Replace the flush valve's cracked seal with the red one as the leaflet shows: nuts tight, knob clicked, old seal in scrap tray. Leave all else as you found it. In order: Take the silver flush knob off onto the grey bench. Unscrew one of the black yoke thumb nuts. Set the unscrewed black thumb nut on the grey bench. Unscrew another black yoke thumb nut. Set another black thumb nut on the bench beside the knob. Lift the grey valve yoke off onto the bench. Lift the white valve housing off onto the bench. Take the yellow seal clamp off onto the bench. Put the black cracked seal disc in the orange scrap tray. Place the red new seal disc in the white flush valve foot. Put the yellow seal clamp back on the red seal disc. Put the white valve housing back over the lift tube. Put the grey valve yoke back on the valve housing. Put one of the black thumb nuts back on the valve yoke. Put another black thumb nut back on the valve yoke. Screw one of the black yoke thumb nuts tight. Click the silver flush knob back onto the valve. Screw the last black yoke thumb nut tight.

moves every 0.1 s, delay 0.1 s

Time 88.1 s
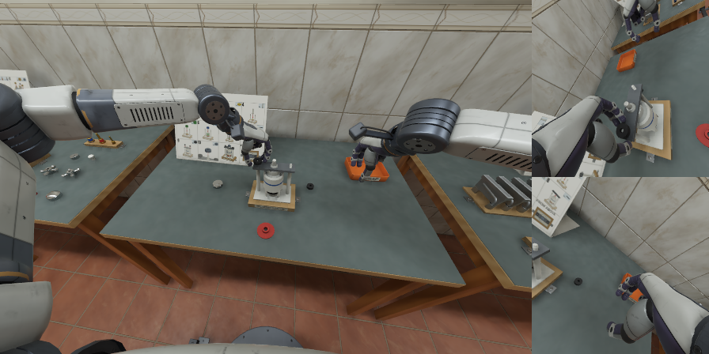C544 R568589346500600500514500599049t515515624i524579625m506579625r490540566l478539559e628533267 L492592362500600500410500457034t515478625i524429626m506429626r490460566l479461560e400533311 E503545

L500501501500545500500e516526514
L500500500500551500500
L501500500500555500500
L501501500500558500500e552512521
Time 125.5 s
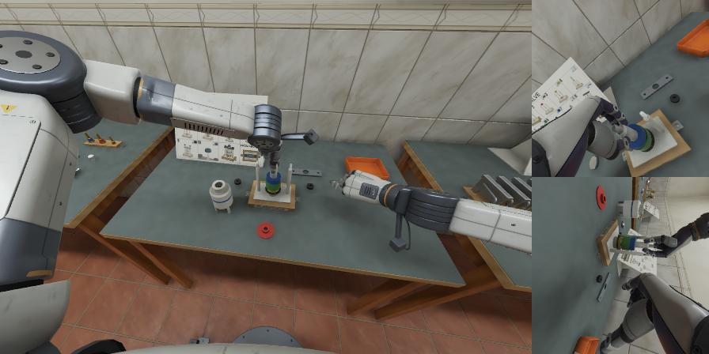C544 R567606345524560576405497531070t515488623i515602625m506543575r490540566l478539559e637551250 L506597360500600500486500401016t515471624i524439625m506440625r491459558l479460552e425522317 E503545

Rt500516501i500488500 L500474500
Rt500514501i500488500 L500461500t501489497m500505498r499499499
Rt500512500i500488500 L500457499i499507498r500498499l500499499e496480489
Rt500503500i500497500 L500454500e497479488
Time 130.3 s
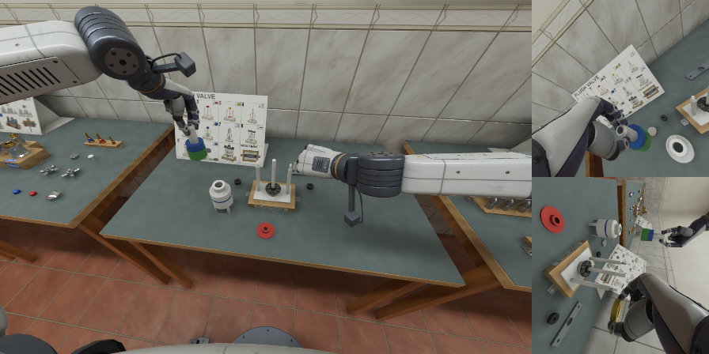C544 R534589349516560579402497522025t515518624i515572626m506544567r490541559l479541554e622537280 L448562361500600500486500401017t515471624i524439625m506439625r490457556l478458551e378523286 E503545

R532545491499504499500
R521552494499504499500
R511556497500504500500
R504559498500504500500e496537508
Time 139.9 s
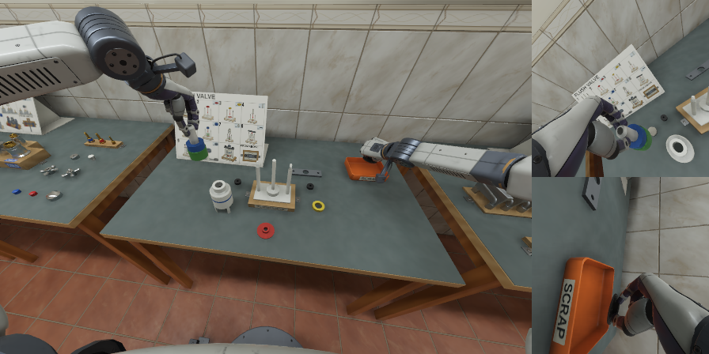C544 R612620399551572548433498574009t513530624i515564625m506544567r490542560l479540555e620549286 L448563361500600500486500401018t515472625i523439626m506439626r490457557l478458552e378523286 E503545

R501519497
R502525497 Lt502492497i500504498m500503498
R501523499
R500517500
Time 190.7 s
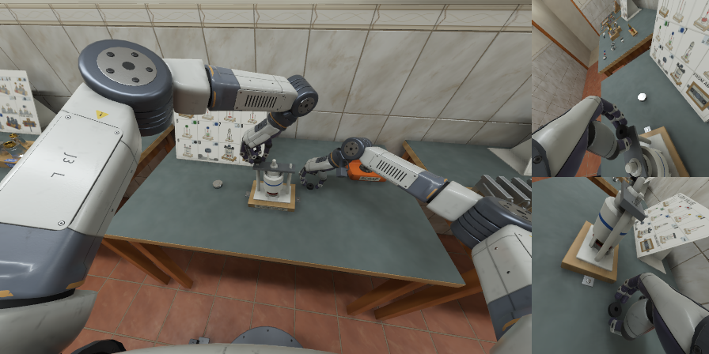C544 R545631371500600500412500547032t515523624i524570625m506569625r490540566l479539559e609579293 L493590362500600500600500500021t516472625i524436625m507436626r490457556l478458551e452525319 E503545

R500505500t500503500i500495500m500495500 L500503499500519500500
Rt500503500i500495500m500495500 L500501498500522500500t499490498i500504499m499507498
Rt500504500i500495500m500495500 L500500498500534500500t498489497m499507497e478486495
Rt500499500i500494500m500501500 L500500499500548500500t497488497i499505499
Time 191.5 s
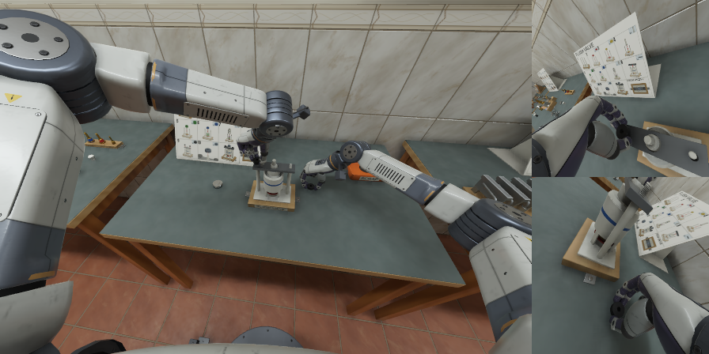C544 R544633371500600500412500547022t515526624i524563625m507563625r490540565l479539559e609580292 L493592362499600500547500412021t517472625i524436626m506436625r490457556l478458551e431518316 E503545

Rr500500497l501500497 L499500499500557499500e447509488
Rr500500497 L499500499500556499500
Rl500500498 L499500499500550499500
Rr500500497l500500498 L499500500500546499500t497490497i500506498m500508497e469518492
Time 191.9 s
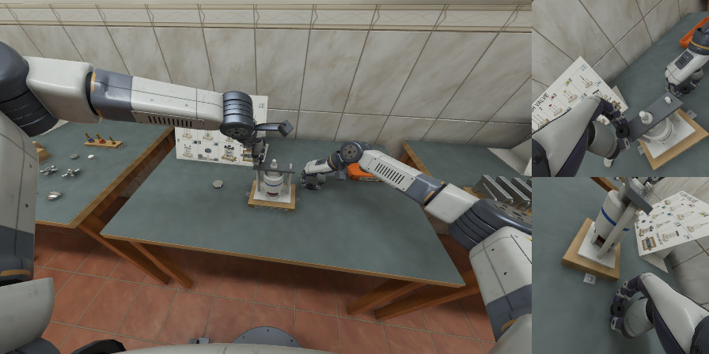C544 R545633371500600500412500547022t515526624i524563625m507563625r490540561l479539555e609580292 L493592362499600500469499405021t516471625i524436626m506435625r490457556l478458551e411521312 E503545

L499500500500542499500
Rr500501498l500501498 L499500500500540499500
L499500501500540499500e487537505
L499500501500540499500i499503499e494544509
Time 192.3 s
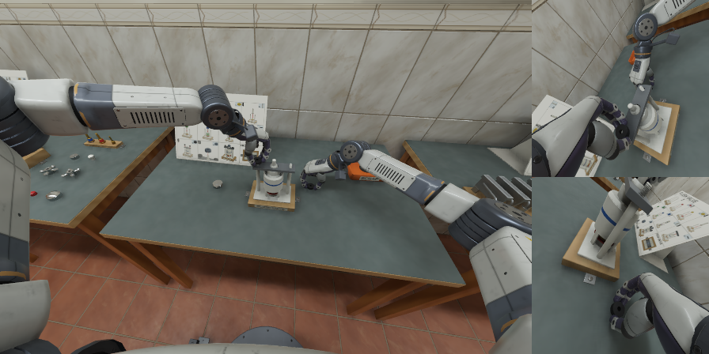C544 R544633371500600500412500547022t515526624i524563625m507563626r491541558l479540553e609580292 L493592362499600500421500439020t515472624i524437625m506435626r490457556l478458551e401529310 E503545

Rr499501499l500501499 L498500501499541500500
L499500501499543500500
L500500501500548500500
Rr500501499 L499500501500553499500
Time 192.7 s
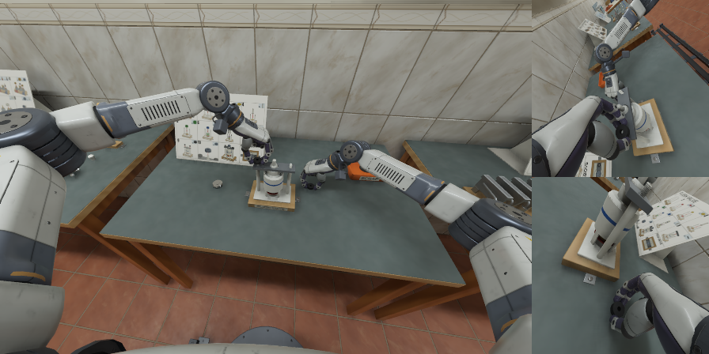C544 R544633371500600500412500547022t515526624i524563625m507563626r490542557l478541552e609580292 L493592362499600500400499494021t515472624i524437625m506435625r490457556l478458551e402545315 E503545

L500500501499556500500e548511521
L500500501499557500500
L501499501499557501500e562499516
L501500501499556501500
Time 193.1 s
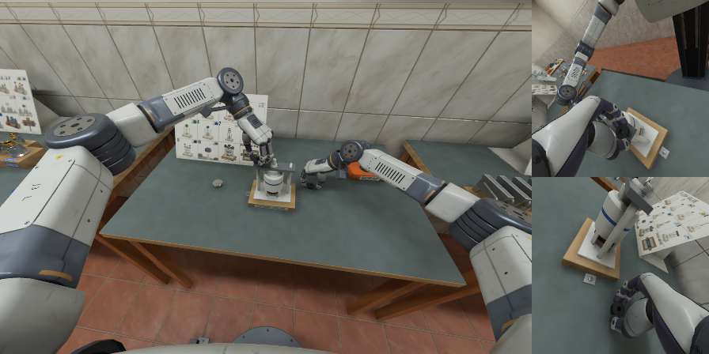C544 R545633371501600500412500547022t515526624i524563625m507563626r490542557l478541552e609580293 L492591362501600501426500567021t515472624i524437625m506435625r490457556l478458551e419550322 E503545

L501499500500548501500
L501499499500537501500e541491503
L502500499499531501500e537478499
L502499499499526501500t498491498m500506498e534468496
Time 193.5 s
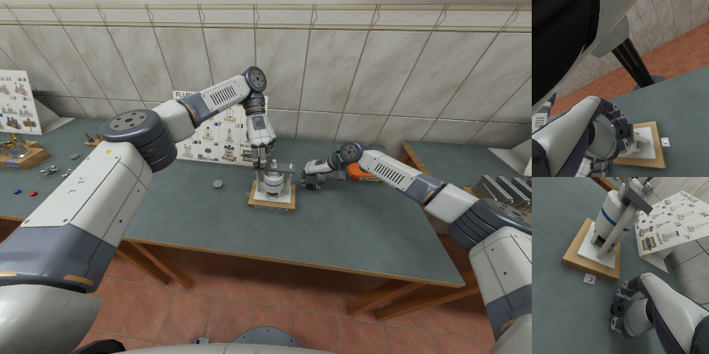C544 R545634371501600500412500547022t515526624i524563625m507563626r490542557l478541552e609580292 L493592362501600500480500598021t515472624i524437625m506436625r490457556l478458551e440550325 E503545

L501499500500498501500t499496500i500501500m500502500e505475496
L501499500501465501500t500500499i500499500m500498500e468486498
L500500500500446500500t500502500i500497500m500496500
L499500500500442500500t500504500i500495500m500494500e435502493
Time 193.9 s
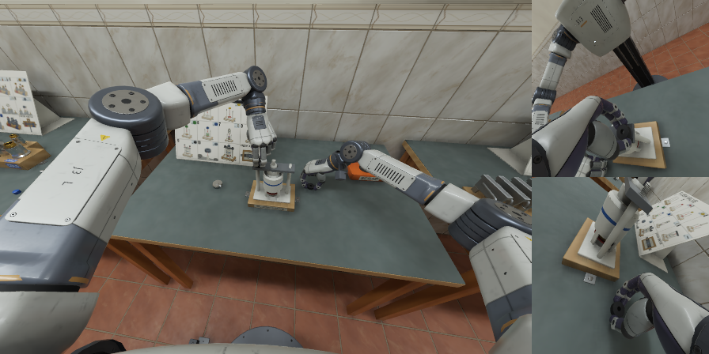C544 R544633371500600500412500547022t515526624i524563625m507563626r490542557l478541552e608580293 L493592362500600501463499593023t515474625i524436625m506436625r490457556l478458551e441540324 E503545

L499499500500441500500t501505500i500493500m500494500r500500503l500500502
L500498500500441499500t500503500r500502506l501502505
Rt500508499m499495498 L500499500500441499500r500501504l500501503
L500499500500441499500r500503504l501502505e459473476
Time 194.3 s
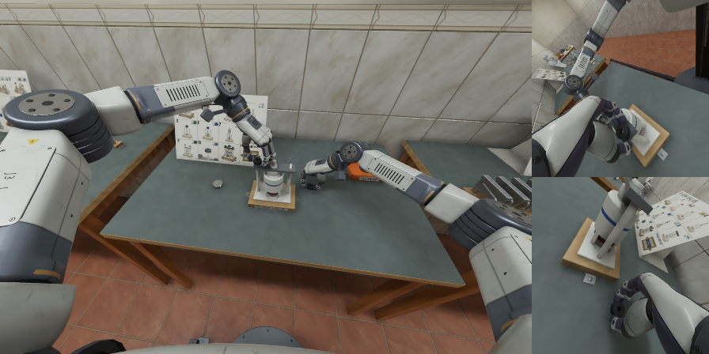C544 R545633371500600500412500547022t515526624i524563625m507563626r490542557l478541552e609580292 L493592362499600500407499536034t515478625i524429625m506429625r490458561l478459555e416539320 E503545

L500499500500446499500t500499500r500502504
L500499500501451499500e489456478
L501500499501456499500l500500502
L501500499500460500500r500499501e524440480
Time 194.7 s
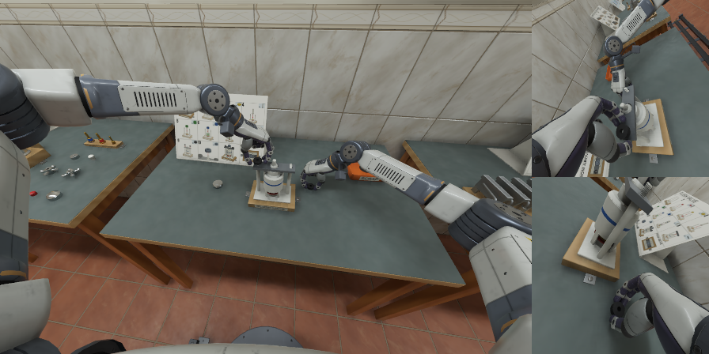C544 R545633371500600500412500547022t515526624i523563625m506563625r490542557l478541552e609580292 L493592362500600500407500463034t515478625i524429625m506429625r490460565l479461558e405526311 E503545

L501500500500463500500
L500500501500464500500r500500501
L499500500500467500500e551455480
L498499500500470501500e536474487
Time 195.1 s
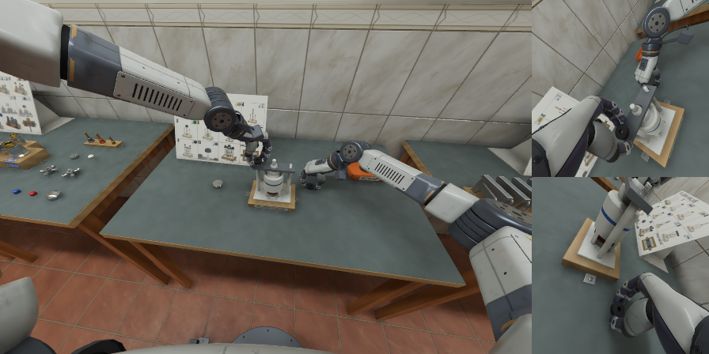C544 R544633371500600500412500547022t515526624i523563625m506563625r490542557l478541552e609580293 L493592362500600499438500422034t515478625i524429625m506429625r490460566l479461560e419502302 E503545

L499500501500472500500e522489495
L499500502501471500500e516496500
L501500501500463500500e512505508
L502500500500452500500e512516517
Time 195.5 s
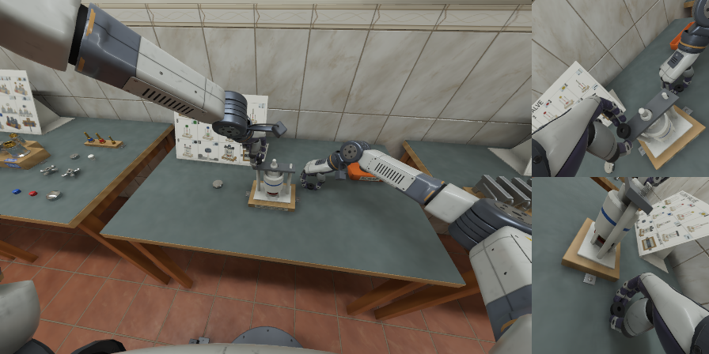C544 R545633371501600500412500547022t515526624i523563625m506563625r490542557l478541552e609580292 L492592362500600500475500403034t515478625i524429625m506429625r490460566l479461560e431495299 E503545

L501500500500444500500e514526525
L500501500500442500500e517535530
L500501500500442500500e519543533
L500501500499441500500e522549532
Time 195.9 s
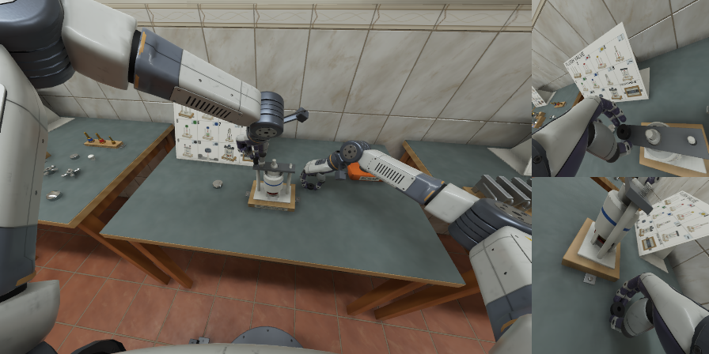C544 R545633371501600500412500547022t515526624i523563625m506563625r490542557l478541552e609580293 L493591362501600501550500414034t515478625i524429625m506429625r490460566l479461560e436504308 E503545

L500501499499441500500
L500502499498441501500t500497500i499502500m500502500
L501501499499442500500t500494500i499504500m500505500e538522509
L502501499499442500500i500504500e527531510
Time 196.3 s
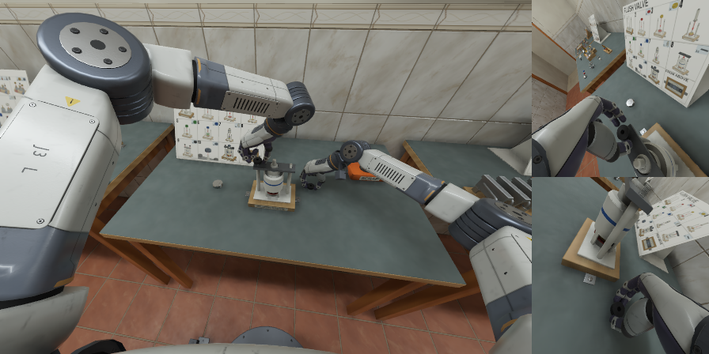C544 R544633371501600500412500547022t515526624i523563625m506563625r490542557l478541552e609580293 L493591362500600500598500480031t515476625i524430625m506430625r490460566l479461560e447519317 E503545

L500501499500458500500t499495500i500504500m500505500e513530510
Rt499508498m500496498 L499502500499481500500t500501500i500504500m500505500
Li500504500m500505500
Rt499510497m500495498r500501499 Li500504500m500502500
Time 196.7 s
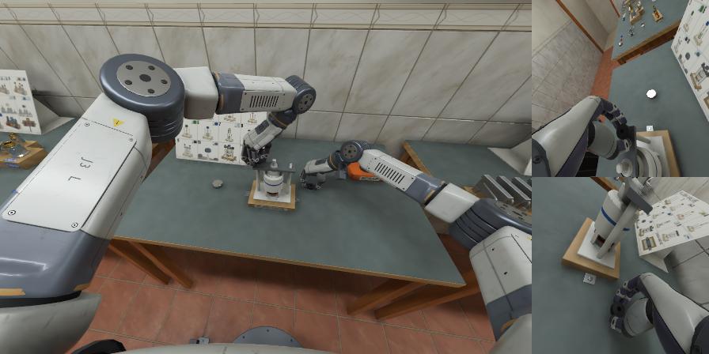C544 R545633371501600500412501547022t515526624i523563625m506563625r490542557l478541552e609580292 L493592362500600500596500528024t515474625i524435625m506436626r490460566l479461560e455529320 E503545

Rt500509498l500501499 Lt500498499i500499500
R500498500i500496499 L501500500500507500500t500493499i500501500m500502499r500500499l500500499e499493498
R500489500 L500500500500528500500t501488498i499503499m500505498r500500497l500500497e492479494
R501480499500498500500 L500500500500547500500t501489498i499505499l501500497
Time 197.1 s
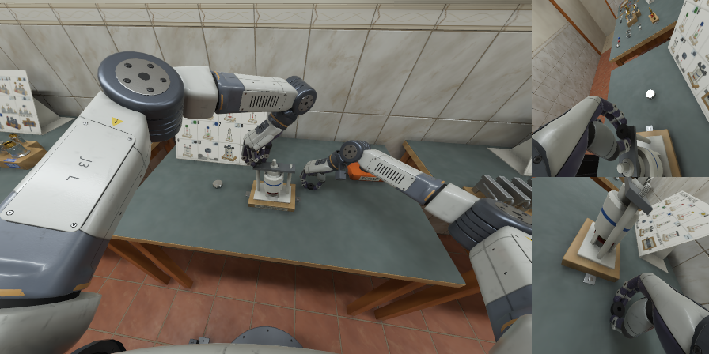C544 R544633371500600500412500547022t514526624i524563625m506563625r490543556l478542551e609580292 L493592362500600500598500520022t515473624i524435626m506436626r490460566l478461559e454528320 E503545

R502477497500494500500 L499500500500556500500i499506498m500506497r500500497
R504478495500489500500 L499500500500559500500t500489497m500507497r500500497l501499498
R508477491500487500500 L500500500500559500500r500500497l501500498
R511476489500487500500 L500500500500558500500m500506498r500500497l500500498e453490491
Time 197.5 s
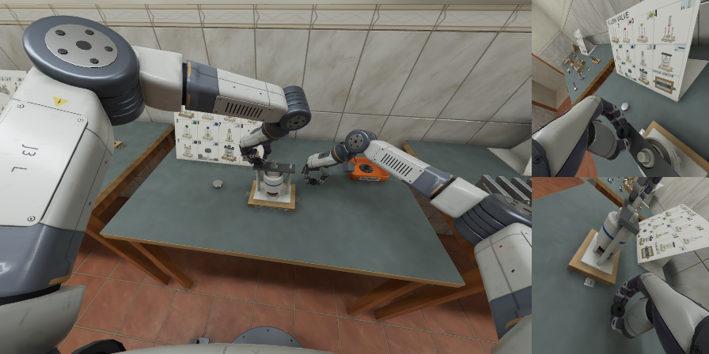C544 R546624369501600500407500537022t514526624i524563625m506563625r490543556l478542551e610577293 L493592362500600500582500443020t516472625i524436625m506437625r490460562l479460556e443520317 E503545

R510482491499484500500e502491501 L500499500500558500500t499489497r500500497l500500498
R506489494499481500500t501511497i499496499m500494498e496493505 L500499500500558500500
R503492496499481500500t501512497 L500500500499557499500r500499498l500499498
R504493495499481500500 L500500500499556499500e449515489
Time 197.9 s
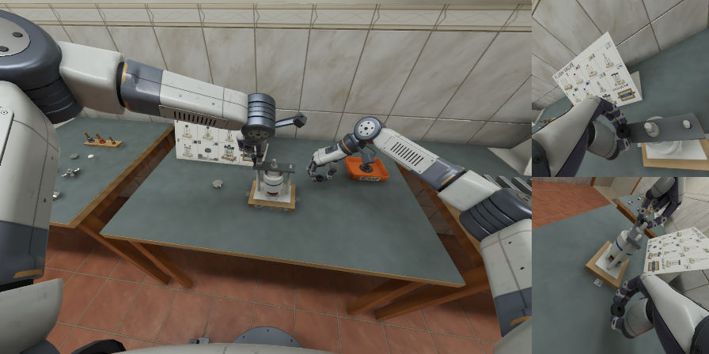C544 R549617366500600500401500514021t515527624i524563625m506563625r490543556l478542551e610574293 L493592362499600500513500401020t515471624i524435625m506437625r491460559l479460553e423517314 E503545

R505493495500483500500t501508498i499497499m500495498 L500500499500551499500
R504493496500484500500 L501499499500547499500r499499499l500499499
R504494496500486500500 L501500499500544499500e476519496
R504494496500487500500 L500500500500540499500
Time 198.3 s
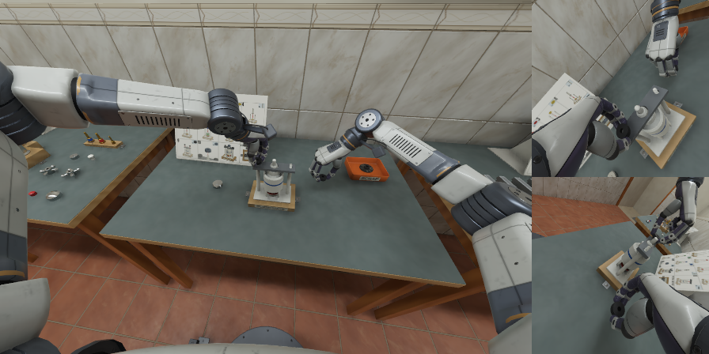C544 R551614364500600500400500490022t515527624i523563625m506563625r490543556l478542551e608572296 L493592362499600500444500417020t514471624i524435625m506436626r490459557l478459552e405524310 E503545

R504494495500487500500 L500499499499538499500r500499499e490521502
R504493495499487500500 L500499499499538500500
R505492495499487500500 L500500500500540500500
R505492494500487500500 L500500499500541500500e507530512
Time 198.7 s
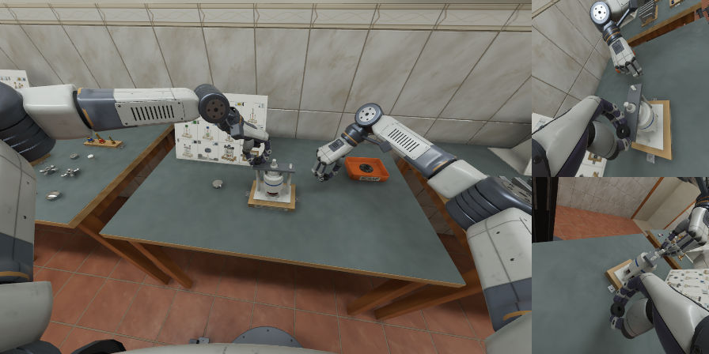C544 R552611362500600500404500472022t515527624i523563625m506563625r490543556l478542551e605571298 L493592362499600500409499459021t514471624i524436625m506436626r490458556l478458551e401533311 E503545

R506491493500485500500 L500499499500546500500
R507490492500483500500 L500499499500551500500e530522519
R508488491500482499500 L500500499499555500500
R508487490500481499500 L500499499500558500500
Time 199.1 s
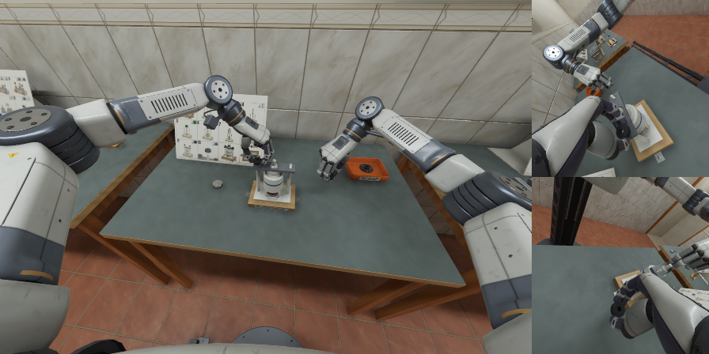C544 R555607359500600500413500451022t515527624i523563625m506563625r490543556l478542551e603569300 L493592362500600500403500524021t514471624i524436625m506436626r490458556l478458551e407544317 E503545

R509486490500481500500e496488505 L500500499500559500500e560506518
R509486490499481500500t501510498i500496499m500494498e497486504 L500500499500559500500
R508488491499483500500e498485503 L500499499500551501500
R506491493500486500500e499489502 L500499499500541501500
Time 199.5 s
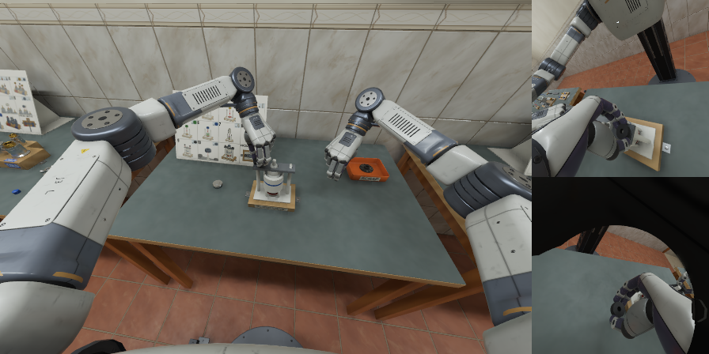C544 R559602355500600500429500429022t515527624i524563625m507563625r490543556l478542551e602565302 L493592362501600500452501588021t514472624i524436625m506437625r490458556l478458551e430548324 E503545

R504493495500489500500e499490501 L500499499501533502500e536491500
R504493494500490499500e500490501 L500499499501530502500t501489497i499504499m500505498r500499499e533477496
R506490493500488499500e500487501 L499499500501505502500t501495499i500502500m500502499r500499500e510475496
R508488491500484500500e501480500 L499499500501471501500t499500500i500499500m500499500r500501500e474482497
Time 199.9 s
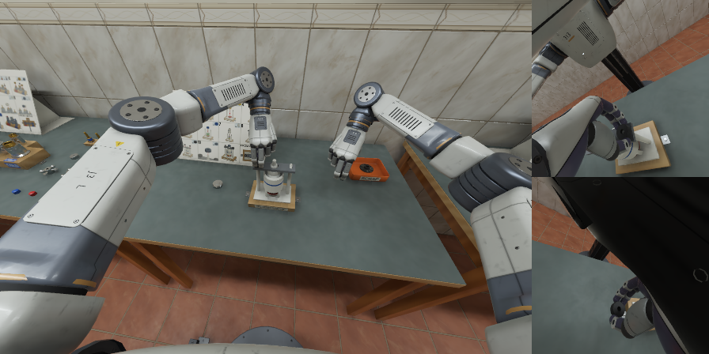C544 R561599353500600500442500419022t515527624i524563625m507563625r490543556l478542551e602560302 L493592362501600499495501600021t515473624i523437625m506438625r490458556l478458551e447544324 E503545

R507487491500482500500e501471499 L498500500501448500500t499502500i500497500m500497500r500501500
R507487491500481500500e500464498 L497500500500442500500t500504500i500495500m500495500e434499493
R508487491499481500500e499463498 L498500500500441500500t501505500i500494500m500491500r500501502l500501502e434505489
R509486491499481500500e497465496 L500500500500441500500t501503500r500501506l500501503
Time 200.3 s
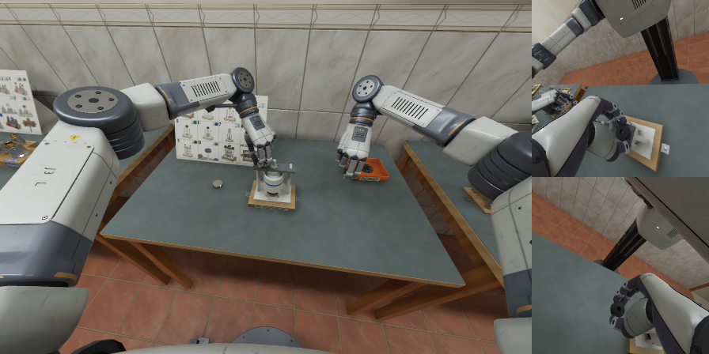C544 R564594349500600500465500406022t515527624i524563625m507563625r490543556l478542551e603549302 L493592362499600500432500574029t514476625i524432625m506433625r490459556l478458551e430539323 E503545

R508488492500483500500e497470496 L500499500501440500500m500496500r500501505
R507491493500487500500e498477496 L499499500501441500500t500499500l501502504
R504495495500492499500e498486498 L500499500501445499500r500500502
R502498498 L500500500501451499500r500500502l501501503
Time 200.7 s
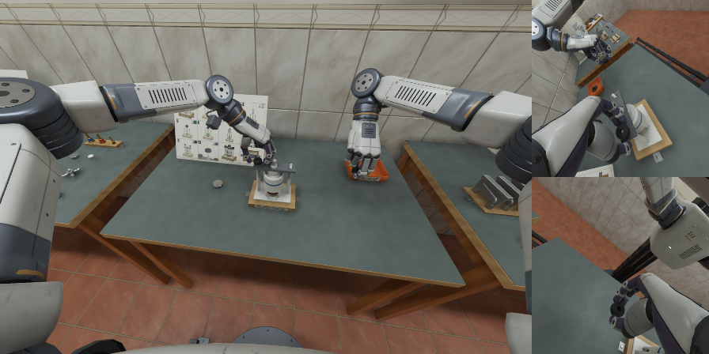C544 R567589346500600500486500401022t515527624i524563625m507563625r490543556l478542551e602537301 L493592362499600499400499499035t515478625i524429625m506428625r490460562l479461556e409534315 E503545

L500501500501456499500m500501500r500500502l500500502
R501500501499500500500 L501501500501459499500r500500502l500500502
L501500499501462500500r500500502e537438480
R500500500 L500499499500463500500r500500502l500500501
